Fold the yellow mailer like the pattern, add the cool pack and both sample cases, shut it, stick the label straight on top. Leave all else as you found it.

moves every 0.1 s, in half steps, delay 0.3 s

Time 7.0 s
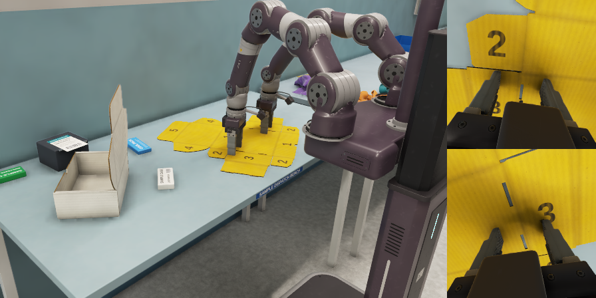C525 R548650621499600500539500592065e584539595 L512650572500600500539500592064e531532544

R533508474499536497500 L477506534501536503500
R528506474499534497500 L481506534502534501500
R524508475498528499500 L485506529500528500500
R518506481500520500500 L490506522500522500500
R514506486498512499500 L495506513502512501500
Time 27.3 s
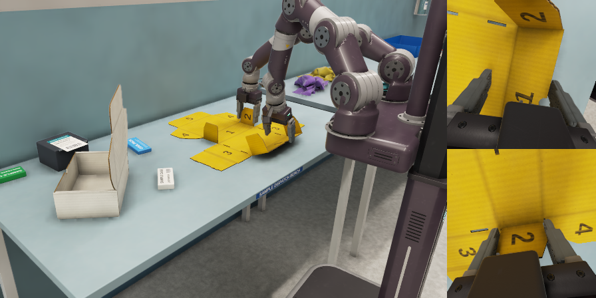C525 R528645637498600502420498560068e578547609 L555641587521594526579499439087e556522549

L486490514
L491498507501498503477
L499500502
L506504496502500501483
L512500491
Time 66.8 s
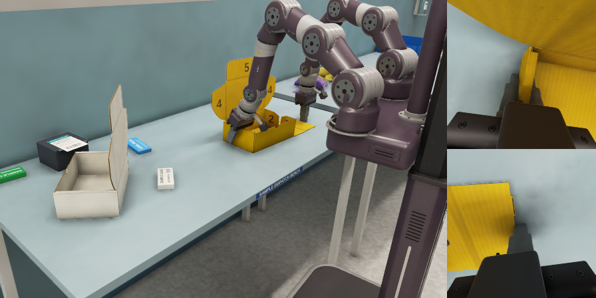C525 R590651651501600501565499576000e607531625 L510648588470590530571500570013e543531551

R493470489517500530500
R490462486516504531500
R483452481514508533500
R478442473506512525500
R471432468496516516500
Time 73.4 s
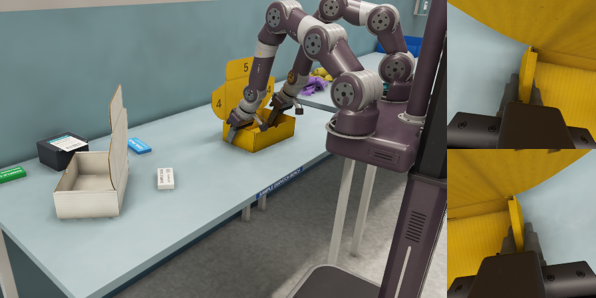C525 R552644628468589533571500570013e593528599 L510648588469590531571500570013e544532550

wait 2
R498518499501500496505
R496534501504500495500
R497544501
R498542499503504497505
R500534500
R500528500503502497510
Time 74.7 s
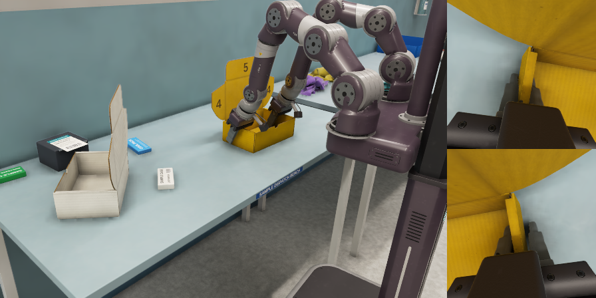C525 R552648629471590532570498571024e590531600 L510648588469590531571500571013e544532550

hold
hold
hold
R496510501504504508507 L502504505504502501517
R494494500500504513513 L501498509504502501523
R490486498493504521500 L501492509506502500500
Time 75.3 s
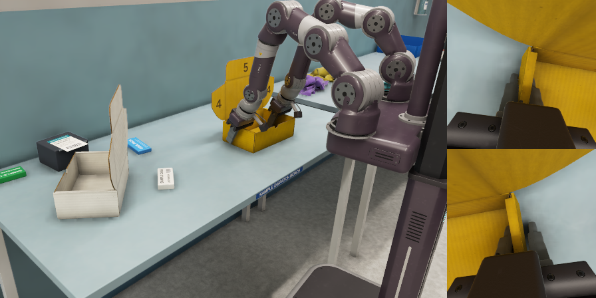C525 R552648629472591532570496571023e589531600 L510648588469590531571500571013e544532550

R493480495486502522508 L502484505508500496508
R508470490483500505500 L509470493498500489500
R518460485485498484508 L515460482485500484508
R515460488488498479500 L515464482482500485500
R510470489490498481500 L510472489485502488500
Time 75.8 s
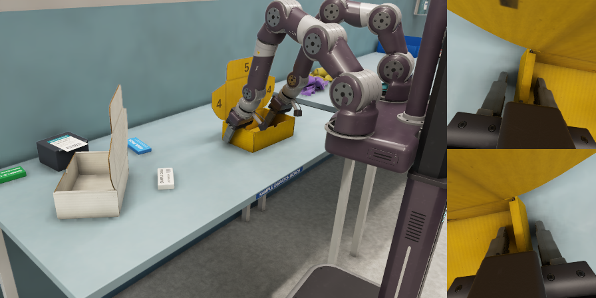C525 R550646628463589525571510570044e596531600 L510647589471590533571497570044e545531549

R506478489490500486500 L510476491487502489500
R510480491494500487500 L510476491489500490500
R513478492494500487500 L510476491488500491500
R516474491493498485508 L510472489487500489508
R517460487487498478500 L514458484482500485500
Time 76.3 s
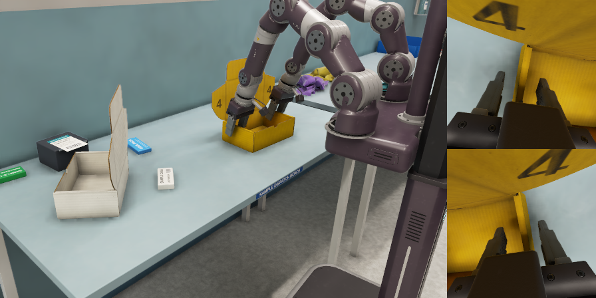C525 R553637625475596514571508570052e598522600 L513638586482596522571497570052e547523546

R519448483484500473500 L518450481477500481500
R517452483485500476500 L514454484479500482500
R513468488489500483500 L511468487484500486500
R506484494493500491500 L507484492
hold
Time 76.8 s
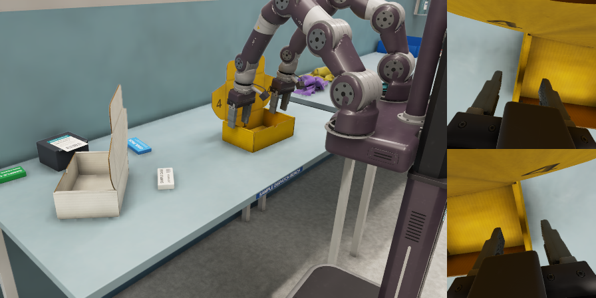C525 R557628622492600505571502570060e600517598 L516629583494600507571499570060e549519543

hold
hold
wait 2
L499500496
hold
hold
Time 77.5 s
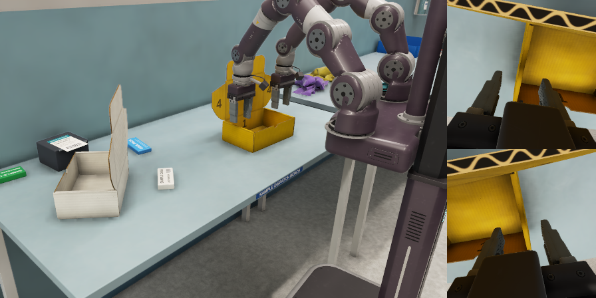C525 R559624621500600500571500570060e600516598 L518625581500600500571500570060e549518543

hold
R500484466500466500513 L548492490500496500500
R498470434500434500526 L594484481500490500500
R500462417502420501500 L618480474500488500500
R499464421502426501500 L611482474500490500500
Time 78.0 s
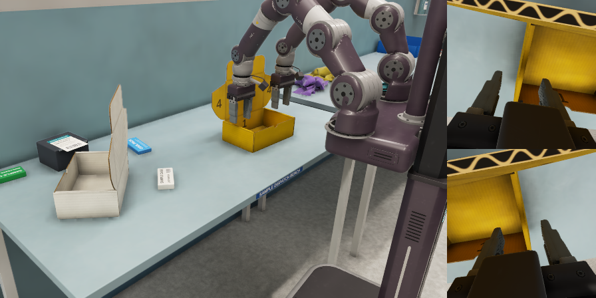C525 R559623619500600499565500576068e600515597 L521625580501600500570500571060e551516542

R499478451500452500500 L570490483
L525496494
L502500501499498497500
R498500499 L500500500
hold
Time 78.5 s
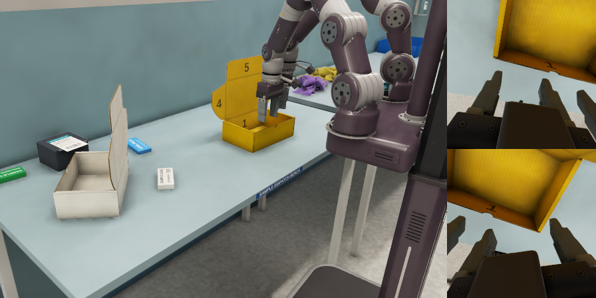C525 R559616604500600500520500598086e604509588 L542621576500600500565500576060e563508539

hold
R503498499
L503498499
hold
hold
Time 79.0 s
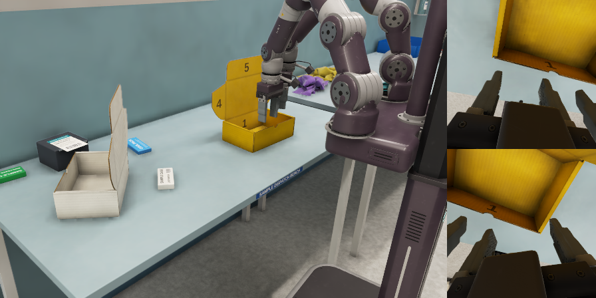C525 R558617604500600500520500598086e604509588 L542621576500600500565500576060e563508539

hold
B501501500
B505508503
B513520507
B521533511
B526542514
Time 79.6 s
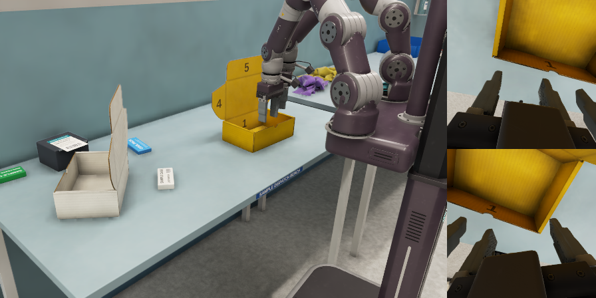C525 R558617604500600500520500598086e602509587 L542621576500600500565500576060e562508539

B527544515
B524539513
B518529509
B510515505
hold
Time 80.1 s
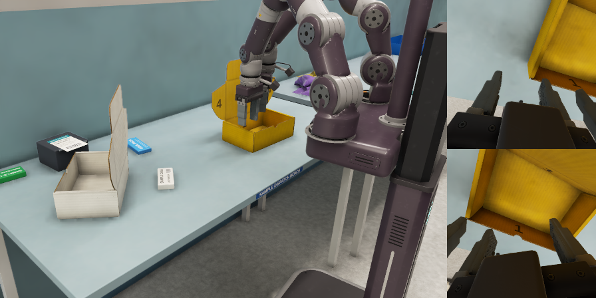C525 R533617592500600500516500599086e577509577 L517622563501600500561499579060e539508527

B500500501
B500501500
B502503501
L495500496 B503504501
B503505502
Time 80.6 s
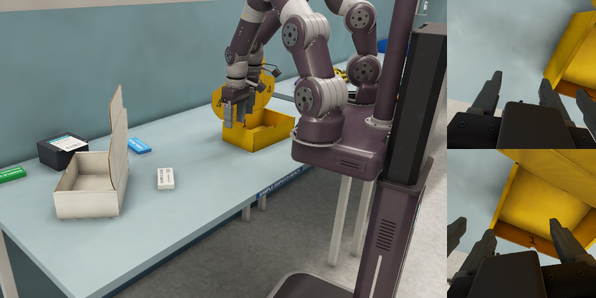C525 R527617589500600500515500599086e573509575 L512621560500600500560500580060e535508524

B503506502
B504506502
B504506502
B505507502
B505508502
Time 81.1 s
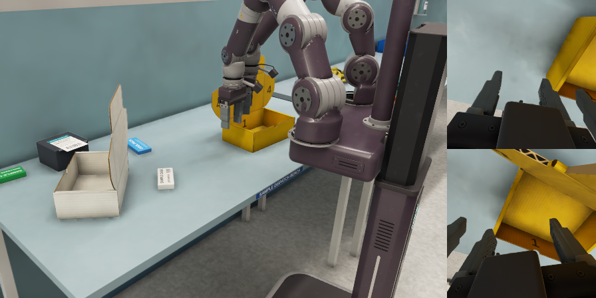C525 R524617587500600500514500599086e570509574 L509621558500600500559500580060e533508523

B505508503
B505509503
B506509503
B506509503
B506509503
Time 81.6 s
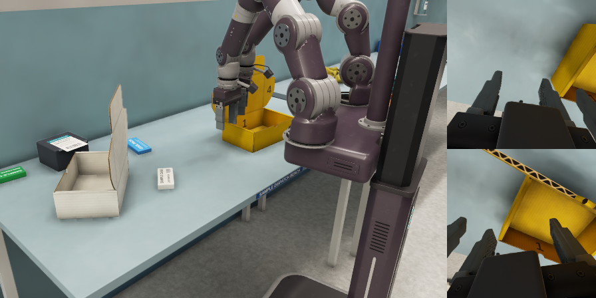C525 R519617585500600500513500599086e565509572 L504621555500600500559500581060e528508520

B506509503
B506509503
B506509503
B505509503
B505509503
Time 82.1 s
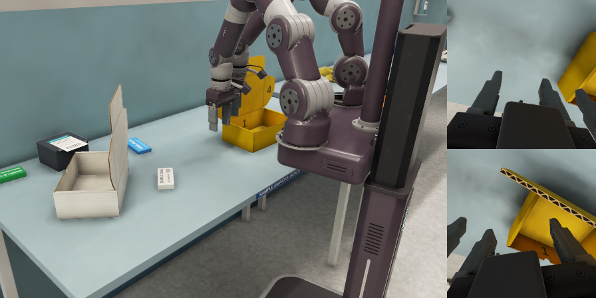C525 R512617581500600500512500599086e558509568 L498621552500600500558500582060e522508517

B505508503
B505508503
B505507503
B504506502
B504505502
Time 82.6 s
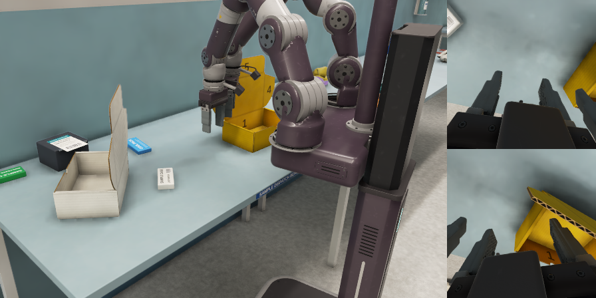C525 R507617578500600500511500599086e554509566 L494621548500600500557500582060e518508514

B503505501
B503505501
B502504501
hold
B501501501
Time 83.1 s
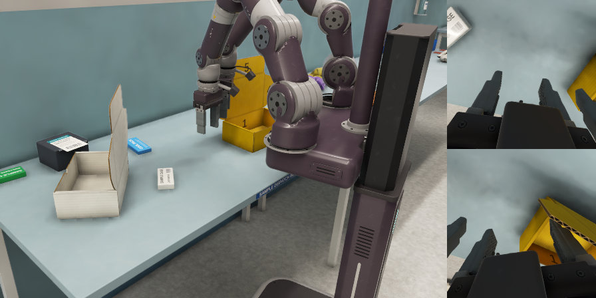C525 R503617576500600500510500599086e549509564 L489621546500600500556500583060e514508511

hold
hold
hold
B500501500
hold
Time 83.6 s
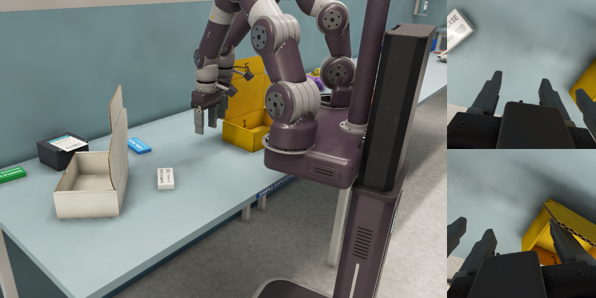C525 R502617575500600500510500600086e548509564 L488621545500600500556500583060e513508511

B501502500
hold
B502502501
B502502501
B502503501
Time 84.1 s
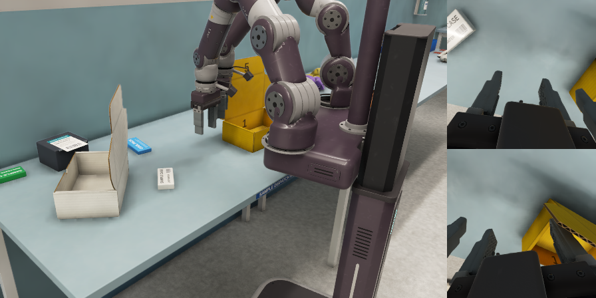C525 R501617575500600500510500600086e548509563 L488621545500600500556500583060e513508511

B501503501
B502503501
B502503501
B502504501
B502504502
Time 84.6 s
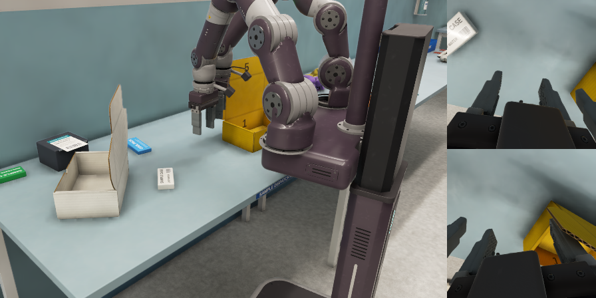C525 R499617574500600500510500600086e546509562 L486621544500600500556500583060e511508510

B503504502
B503504501
B503504501
B503504502
B503505502
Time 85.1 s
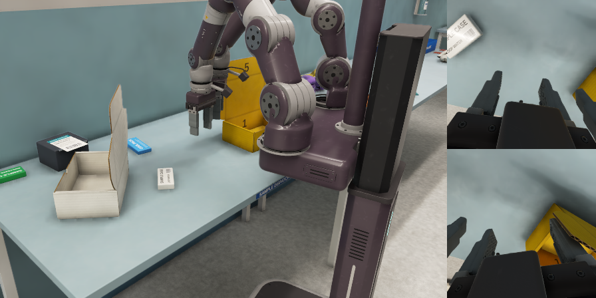C525 R497617572500600500509500600086e544509561 L484621542500600500555500583060e509508508

B503505501
B503505501
B503504502
B503504502
B503505502
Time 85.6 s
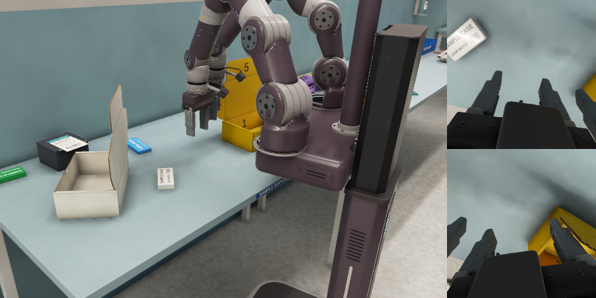C525 R494617571500600500509500600086e541509560 L481621541500600500555500584060e507508507

B503505501
B503505501
B502504502
B502505502
B503504501
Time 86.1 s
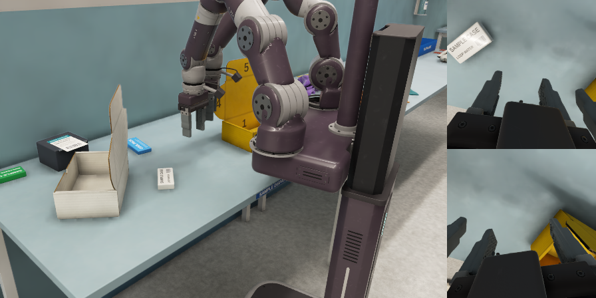C525 R491617569500600500508500600086e538509558 L479621539500600500554500584060e504508505

B503504501
B503504502
B503504502
B503504501
B502504501
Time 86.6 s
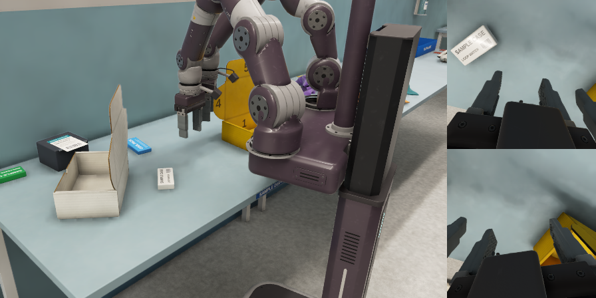C525 R488617567500600500507500600086e535509557 L476621537500600500554500584060e501508503

B502504501
B502503501
B502503501
B501503501
B501502501
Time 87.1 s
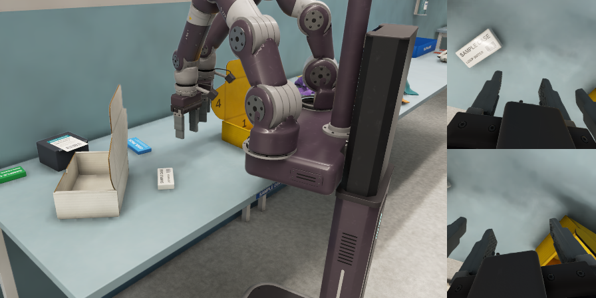C525 R486617566500600500507500600086e533509555 L473621535500600500554500584060e499508502

B501502501
hold
B501501500
B501501500
hold
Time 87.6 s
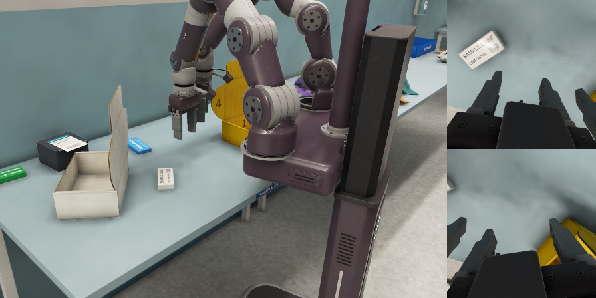C525 R484617564500600500507500600086e532509554 L472621534500600500553500585060e498508501

hold
B501501500
B505508503
B513520507
B520532511
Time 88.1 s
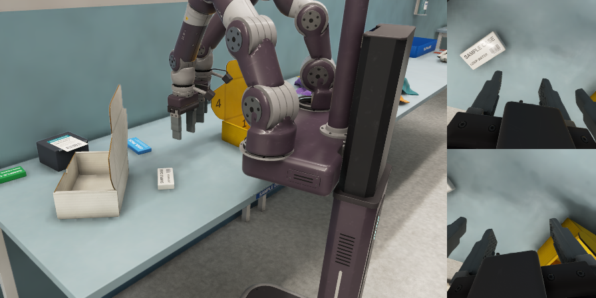C525 R484617564500600500507500600086e531509554 L472621534500600500553500585060e498508501

B524539513
B524538513
B519529510
B510516505
hold
